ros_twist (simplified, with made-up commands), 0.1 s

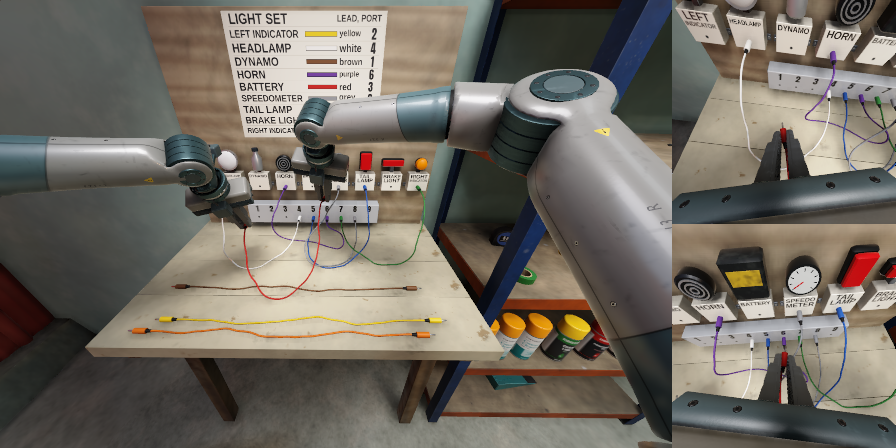R 757 31 180, 57 -2 -82, -20 -97 -12, 11. L 689 254 129, 57 0 -82, 21 -97 15, 10. Base. Camera 145 1 449, 86 -1 -51, -1 -100 0

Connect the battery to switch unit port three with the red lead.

right_twist: {linear: {x: 0.145, y: 0.081, z: -0.020}, angular: {x: 0.00, y: -0.01, z: 0.34}}
right_gripper: {position: 0.000}
left_twist: {linear: {x: 0.132, y: -0.040, z: -0.059}, angular: {x: -0.03, y: -0.03, z: -0.40}}
left_gripper: {position: 0.000}
cmd_vel: {linear: {x: 0.000, y: 0.000}, angular: {z: 0.00}}
